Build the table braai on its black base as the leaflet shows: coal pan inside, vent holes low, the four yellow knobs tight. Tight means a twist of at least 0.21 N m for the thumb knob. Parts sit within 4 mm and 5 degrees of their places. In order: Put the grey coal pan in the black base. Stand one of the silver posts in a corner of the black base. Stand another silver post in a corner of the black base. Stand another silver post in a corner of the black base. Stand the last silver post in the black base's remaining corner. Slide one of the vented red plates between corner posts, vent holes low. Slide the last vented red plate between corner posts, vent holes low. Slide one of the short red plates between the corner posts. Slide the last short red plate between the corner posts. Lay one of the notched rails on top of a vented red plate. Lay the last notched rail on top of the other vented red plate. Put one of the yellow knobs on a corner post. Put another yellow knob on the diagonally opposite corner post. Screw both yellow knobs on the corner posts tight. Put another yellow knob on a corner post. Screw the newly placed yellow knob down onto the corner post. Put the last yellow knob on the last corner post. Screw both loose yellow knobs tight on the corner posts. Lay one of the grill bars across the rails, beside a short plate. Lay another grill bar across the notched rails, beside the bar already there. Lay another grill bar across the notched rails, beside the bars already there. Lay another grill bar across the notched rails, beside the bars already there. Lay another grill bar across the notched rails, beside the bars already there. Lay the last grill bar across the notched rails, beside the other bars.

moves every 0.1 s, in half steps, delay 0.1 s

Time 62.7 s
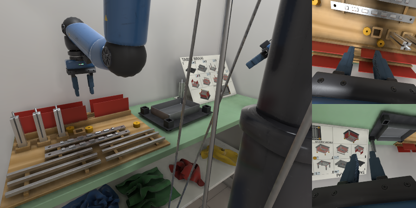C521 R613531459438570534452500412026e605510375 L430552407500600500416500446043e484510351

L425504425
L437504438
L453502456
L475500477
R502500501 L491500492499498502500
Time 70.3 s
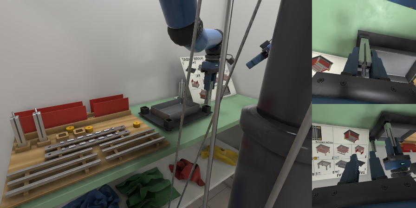C521 R613531459438570534452500413026e605510375 L566558452500600500421500438026e522493385

hold
L499508502
L500516503
L500520503
L499522502
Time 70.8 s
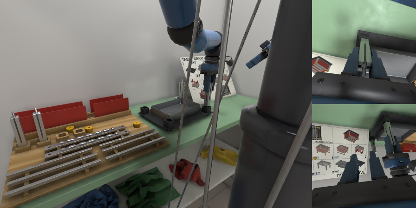C521 R613531459438570534452500412026e605510375 L566560452500600500421500438026e522493386

L498526499
L498530499
L500526500
L500520500
hold
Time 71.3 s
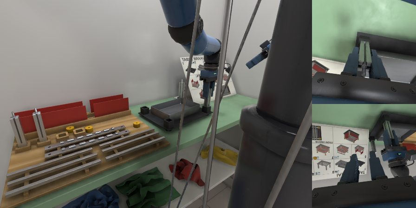C521 R613531459438570534452500412026e605510375 L566568452500600500421500438026e523492387

hold
L500504500500500500514
hold
hold
hold
L500494500
